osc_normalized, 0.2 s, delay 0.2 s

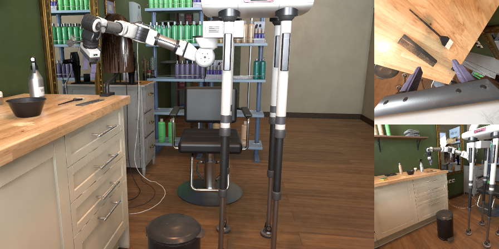R 730 354 1056, 27 -33 -91, 67 -61 42, 75. Camera 52 1786 1153, 15 -96 -22, -99 -16 0

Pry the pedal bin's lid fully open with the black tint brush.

[0.092, -0.044, -0.058, -0.039, 0.147, 0.178, -0.36]
